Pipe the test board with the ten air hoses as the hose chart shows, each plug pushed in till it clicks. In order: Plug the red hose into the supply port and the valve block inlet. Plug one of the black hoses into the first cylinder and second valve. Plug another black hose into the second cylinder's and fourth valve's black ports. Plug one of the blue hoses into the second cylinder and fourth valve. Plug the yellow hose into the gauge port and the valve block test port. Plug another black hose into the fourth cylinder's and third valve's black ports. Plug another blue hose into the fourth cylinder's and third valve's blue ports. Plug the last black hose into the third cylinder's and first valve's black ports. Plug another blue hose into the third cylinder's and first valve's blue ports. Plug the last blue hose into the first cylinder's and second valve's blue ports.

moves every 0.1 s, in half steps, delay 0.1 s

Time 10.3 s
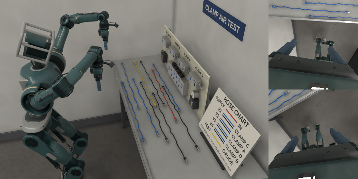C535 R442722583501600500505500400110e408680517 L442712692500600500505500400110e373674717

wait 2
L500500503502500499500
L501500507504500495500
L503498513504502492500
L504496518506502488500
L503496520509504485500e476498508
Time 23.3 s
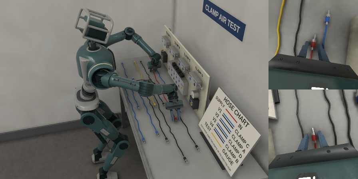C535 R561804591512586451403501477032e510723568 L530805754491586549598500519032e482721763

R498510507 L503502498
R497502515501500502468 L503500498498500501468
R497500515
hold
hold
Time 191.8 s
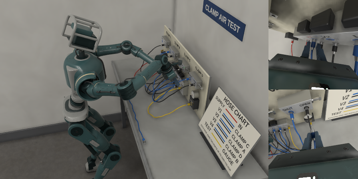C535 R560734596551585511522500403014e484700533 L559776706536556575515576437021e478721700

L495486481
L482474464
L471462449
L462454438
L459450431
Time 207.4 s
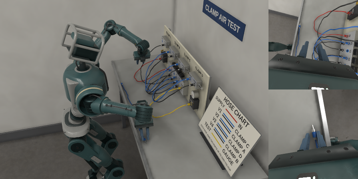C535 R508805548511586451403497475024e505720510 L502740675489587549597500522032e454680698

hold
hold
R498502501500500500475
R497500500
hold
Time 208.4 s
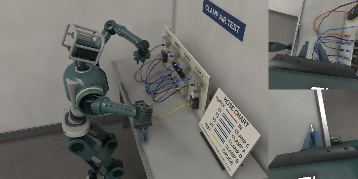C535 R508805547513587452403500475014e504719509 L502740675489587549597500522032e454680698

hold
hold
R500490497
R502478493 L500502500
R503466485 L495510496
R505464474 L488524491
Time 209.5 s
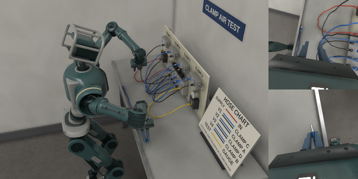C535 R510797535512587452403500476013e494717494 L495755671489586549597500522032e457684699

R509498440e445522446 L460586475e530526489
R509498440e445520452 L460586475e533532487
R509498440 L460586475e536536485
R509498440499502498500 L460586475e538540480
R509498443e446520466 L460582475499502498500e537542476
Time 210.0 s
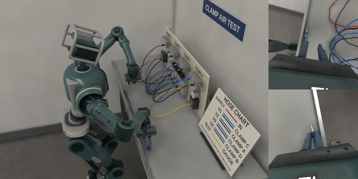C535 R512796518512587452403500477013e479722479 L484779664489586549597500523032e465692695

R506498455e455520474 L470564481e530534479
R503500468 L479542486
R503500485 L491522492
R502500496 L497506500498500501500
L501500502
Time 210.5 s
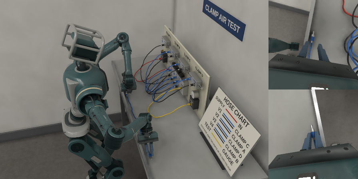C535 R514796507512586451403500477014e469725473 L477794659489586549598499522032e473701690

hold
L500500500500500500492
L499506506499498508500
L497512512496498518500
L494516518494496525500e493530531
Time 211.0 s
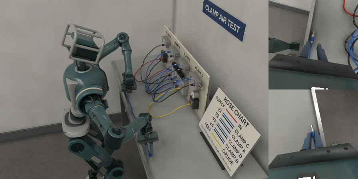C535 R514796507512586451403500477014e469725473 L477795660487587548597502522024e473701691

L493518521492496526500e491546537
L493522521494496525500e495544526
L495522519496498524500e498534517
L497522512498498514500e500530510
L498524507e502528506
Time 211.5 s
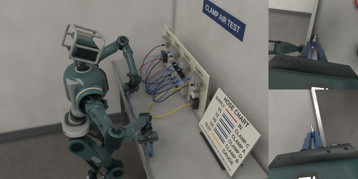C535 R514796507512586451403500477014e469725473 L476800665465584542593526524024e471711698

L498522504500500500500e501526507
L500518503e499524506
L498514501e500516503
hold
hold
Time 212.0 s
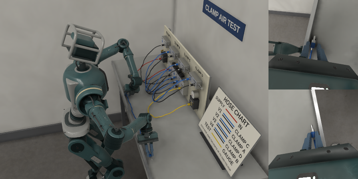C535 R513796507512586451403500477014e469725473 L475803666463582542592529525025e471717700

hold
L513506500
L526502500499500496500
L520500500504500482500
L504502499507500467500
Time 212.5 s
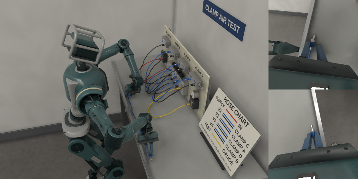C535 R514796507512586451403500477014e469725473 L479804666464583542593527525024e472717699

L499508498508500461500
L499510498509500465500
R500500500 L499506498504500479500
L500502500
L501502502500500500500
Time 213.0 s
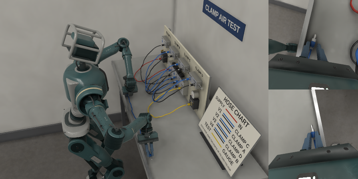C535 R514796507512586451403500477014e469725473 L478805666487587548597500526024e471715699

hold
L500502500500500500476
L500500500
hold
hold
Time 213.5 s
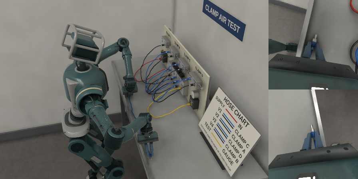C535 R513796507512586451403500477014e469725473 L478805666487587548597500526015e471715699

hold
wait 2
R498496507 L501484494
R497490515 L503466488
R497480525 L506448478
R497472535500498500500 L509436475501504502500
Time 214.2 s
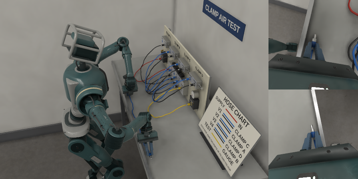C535 R513795509512586451403500477014e470725474 L479802664487587548597500526013e471712699

R501456547503492500500 L513436490501510502500
R506440556503486500500 L516442511500514500500
R509428564502480499500 L518448526500520500500
R513424569502476499500e540458532 L519452534500522500500
R516422569503476498500e540454535 L520452535502524499500e461466528
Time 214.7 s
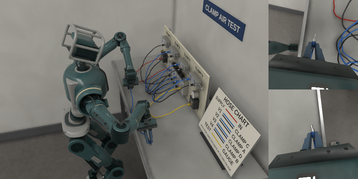C535 R514781522517587454405501468014e478720479 L482785664492587549599500515013e467703701

R516420569503478498500 L520454535502524499500e461470528
R514420567503476498500 L520454535500524500500e457474529
R516422569503476498500e528444542 L520454538500524500500
R514422570503476498500e521432547 L518452536500524500500
R514420570502478499500e514424550 L518454536501524502500
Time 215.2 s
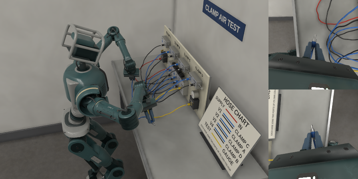C535 R518759542529588462415505447014e487707489 L488772674505587549600499492013e455695709

R514422570503476498500e508432549 L521454537503524500500
R515428575503476498500 L521454537502524499500
R517450583503472498500 L522460541500528500500
R518472595505468496500 L527466548500532500500
R520488604505466496500 L528470552500534500500
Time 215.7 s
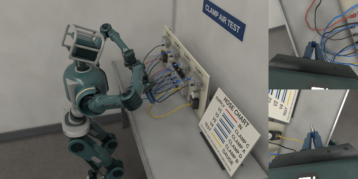C535 R521739563539588472431507428014e491691504 L493760685517587547595499468013e441693717

R521496608506464498500e527484568 L528474552500536500500
R519500609506462498500 L528474552500538500500
R518502610506462495500 L529474553502538499500
R518502610506464495500 L528474552502538499500
R519500612506464495500 L529474551500538500500
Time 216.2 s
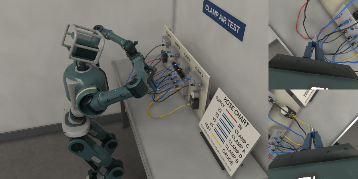C535 R526738593548587490459512410013e499687523 L501752699532586538578499437013e426700726

R519500612505462496500 L529474551500538500500
R519500609505462496500e512508564 L528474552500536500500
R518500610508462497500e508508562 L527474550500536500500
R518500610508462497500 L527472550501538502500
R516500609506464495500 L527472550503538500500
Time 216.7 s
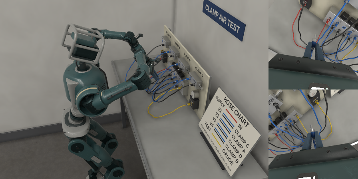C535 R530737623550586512493517402013e503689542 L509745714544586524551498414013e416706729

R516500605506466495500 L525476549500536500500
R512498584505472496500 L520482538500528500500
R510500558503480498500 L512486526500520500500
R507500528502490499500 L507492512502512499500
hold
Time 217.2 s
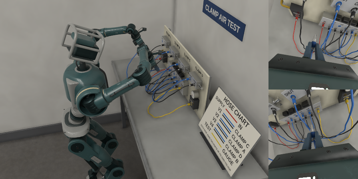C535 R533737648547584528521520404013e504694558 L514739725550586511524498403013e415708730

hold
hold
hold
hold
B501502500
B504507500
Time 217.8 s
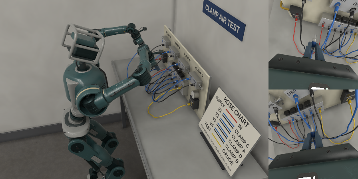C535 R534737649547584529522521405014e504695558 L515739726550586511523499403013e415708730

B508514500
B512521500
B515526500
L501500502 B518530500
B519532500
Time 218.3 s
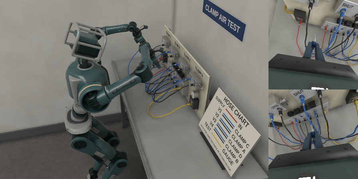C535 R537737658547584529522521405014e507695568 L517739735550586511523499403013e418708739

B519533500
B518532500
R500500500 B517528500
B514523500
B510518500
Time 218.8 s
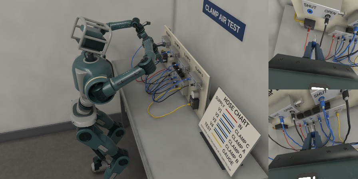C535 R543737678547584529522521405014e513695587 L523739755550586510523499403013e424708759

B506511500
hold
hold
hold
hold
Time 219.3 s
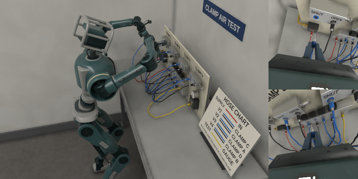C535 R545737684547584529522521405014e515695593 L525739760550586511523499403013e425708764

hold
hold
hold
hold
R501514502
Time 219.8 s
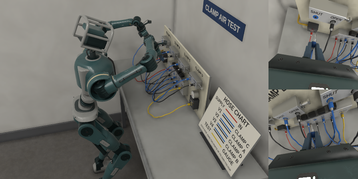C535 R544737683547584529522521405014e515695593 L525739760550586511523499403013e425708764

R502532503
R506556508 L502500499
R510572513
R516580518 L503500500
R519580521 L506502501
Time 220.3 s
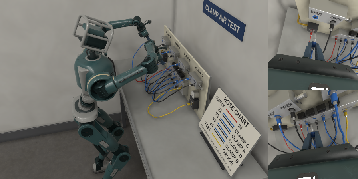C535 R546749685547584529522521405013e516700594 L525739760550586511523499403013e426708764

R519574521 L515506503
R518566519 L528512506
R518560516 L537516509
R517554515 L542516508
R511540511 L533512507
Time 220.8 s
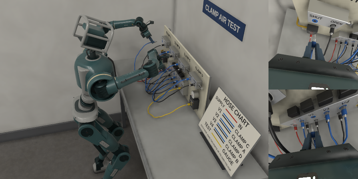C535 R551768691547584529522520405013e518711601 L531741761550586511523499403013e430707763

R508524507 L521508504
R502512503 L510504503
hold
R500502500 L500500500
hold
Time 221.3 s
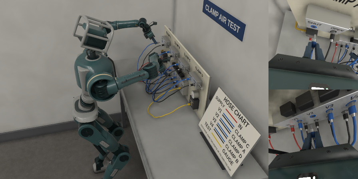C535 R553775693547583529522521405014e518715603 L536743762550586511523499403013e435706762

hold
hold
hold
hold
R502500499
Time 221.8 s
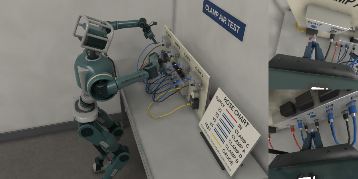C535 R553775693547583529522521405014e518715603 L536743762550586511523499403013e435706762

hold
hold
hold
R517498492501498502500 L509494511
R531498488500498503500 L519490521
R531500494500500503500 L521496517
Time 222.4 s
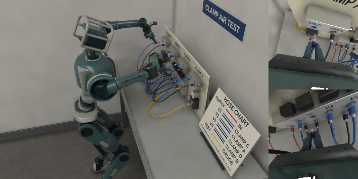C535 R554775692546583529523521405014e518715602 L537743763550586511523499403013e436706762

R520504502 L517502509
R514504505 L514504505
R512504503 L512502503
R514502502 L514500502
R512500503 L512500503
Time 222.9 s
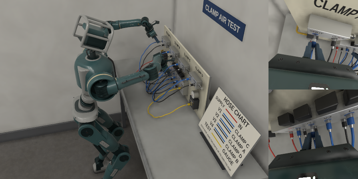C535 R561775691545584529523521405014e518717603 L542743766550586511523499403013e440705761

R508500501 L510500500
hold
hold
hold
R514500502 L513500500
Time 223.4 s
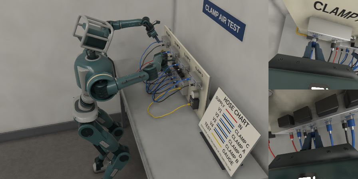C535 R561775692545584529523521405014e518718604 L543743767550586511523499403013e442705760

R522500506 L520500502
R528500506 L525500503
R526500505 L525500503
R526500505 L525500503
hold
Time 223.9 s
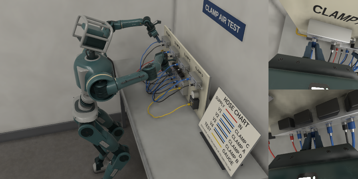C535 R563775692544585528522520405014e517719606 L544742767548587511523499403013e445704759

hold
hold
R517500502 L513500500
R506500501 L504500499
R496500498 L495500496e484496505
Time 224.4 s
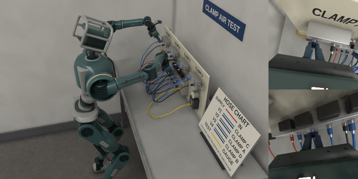C535 R564775692544585529522521405013e517719606 L546742767549587511523499403013e445704759

R493500498
L495500496
hold
hold
R495500496500500500515 L495500496498500501515
hold
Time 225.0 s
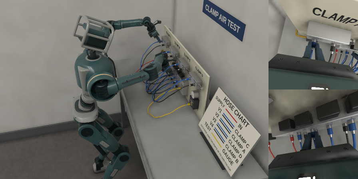C535 R564775692546584530523521405013e518718604 L545743767551586511523499403013e443704759

R496498498 L495500496
L500500500
R501500502
hold
hold
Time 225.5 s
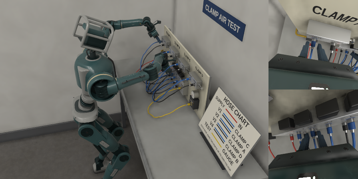C535 R563775692546584530523521405028e518718604 L545743767550586510523498403028e443704759

R503500500 L501500502
R502494499 L500494500
R496486495 L496484498
R487470490 L485468497
R475454484 L471454495
R461440480 L464448493
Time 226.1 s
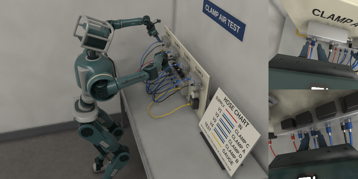C535 R562772691546584530523521405028e518716603 L544739767550586510523498403028e442703759

R452432474 L461452492
R451424473498500501512 L469468493500500500512
R455418472 L485486497
R462424464 L494496489
R469438451497500500500 L491502472
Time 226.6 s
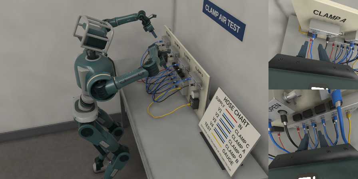C535 R550752684546584530523521405037e518703593 L535729765551586510523498403040e436702761

R474454434494500499500 L482504448501500502500
R476474417493500501500 L472506425e483492501
R479484405490502500500e491476423 L468508411
R480488399489502499500e486478420 L466510405
R480488399489500499500e483484417 L465510403
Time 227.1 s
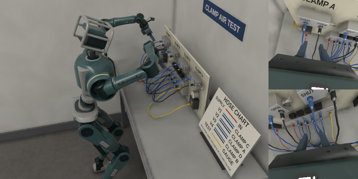C535 R543741665547585525523516404040e516694576 L530730749550586511523499403040e432701761

R480488399490500500500 L467510402
R480488399490500500500 L467510402
R480488399489502499500 L465510403501502502500
R480486399489502499500 L466508405
R480488399490500500500 L466508405e526464478
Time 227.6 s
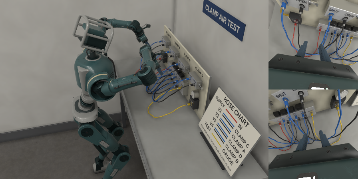C535 R537738637548586517523507403040e510692552 L520733722550586511523500403040e434697759

R483490417490500500500 L471508421e523466477
R489494443 L480506445e518476481
R494496469 L489504470
R497498487 L496502488
hold
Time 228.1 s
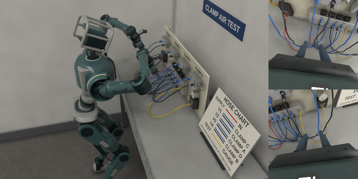C535 R533735618549586512523501403040e503694537 L514735703549586512522500403040e439690754

hold
hold
hold
hold
hold
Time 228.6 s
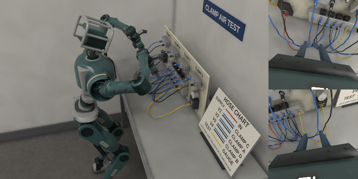C535 R533735618549587512522501403040e503694536 L514735703549586511522500402040e439690754

hold
hold
hold
hold
hold
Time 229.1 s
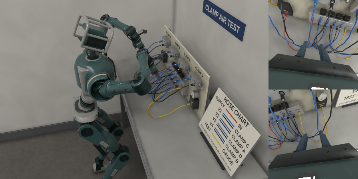C535 R533735618549587512522501403040e503694536 L514735703549586511522500402040e439690754

done
